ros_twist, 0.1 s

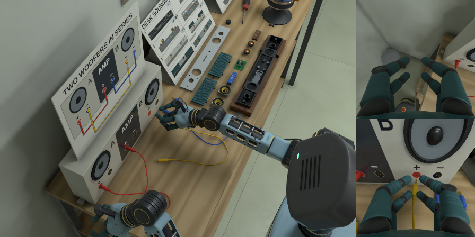R 631 -337 77, 90 8 -43, 9 -100 0, 14, tips 19 -15 131, 19 15 131, -19 9 130, -19 -14 131. L 533 153 197, 61 28 -74, 42 -91 0, 22, tips 19 19 131, 19 -20 131, -19 -19 131, -19 19 131. Base. Camera 142 387 1266, 29 -50 -81, -87 -49 -1

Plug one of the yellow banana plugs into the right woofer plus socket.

right_twist: {linear: {x: 0.038, y: -0.013, z: 0.003}, angular: {x: 0.01, y: 0.02, z: 0.17}}
right_gripper: {position: 0.015}
right_thumb: {thumb_x: 0.000, thumb_y: 0.000, thumb_z: 0.000}
right_index: {index_x: 0.000, index_y: 0.000, index_z: 0.000}
right_middle: {middle_x: 0.000, middle_y: 0.000, middle_z: 0.000}
right_ring: {ring_x: 0.000, ring_y: 0.000, ring_z: 0.000}
left_twist: {linear: {x: 0.000, y: 0.000, z: 0.000}, angular: {x: 0.00, y: 0.00, z: 0.00}}
left_gripper: {position: 0.022}
left_thumb: {thumb_x: 0.000, thumb_y: 0.000, thumb_z: 0.000}
left_index: {index_x: 0.000, index_y: 0.000, index_z: 0.000}
left_middle: {middle_x: 0.000, middle_y: 0.000, middle_z: 0.000}
left_ring: {ring_x: 0.000, ring_y: 0.000, ring_z: 0.000}
cmd_vel: {linear: {x: 0.000, y: 0.000}, angular: {z: 0.00}}
